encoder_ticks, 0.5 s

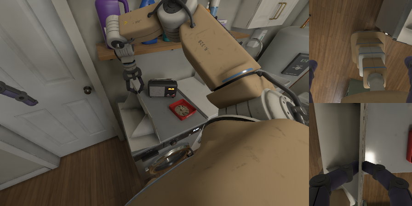R joints 123 17 -138 72 -71 38 -112, 471 -318 284, -4 -10 -99, -35 -93 11, 0, tips 0 -7 145, 0 8 146. L joints 156 -10 -146 73 -34 80 -88, 399 95 486, 0 0 -100, 0 -100 0, 126, tips 0 75 146, 0 -74 147. Torso joints 623. Base. Head -45 44. Camera 75 -60 646, 51 -51 -70, -71 -71 0
3446,2239,477,2867,1242,2483,771,0,0,-7,145,0,8,146,3822,1931,386,2874,1665,2958,1042,126,0,75,146,0,-74,147,623,0,0,2048,1537,2549

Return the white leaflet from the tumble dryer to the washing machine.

3467,2272,463,2895,1233,2477,749,0,0,2,141,0,-6,139,3822,1932,385,2875,1665,2958,1042,126,0,75,146,0,-74,147,623,0,0,2048,1537,2549
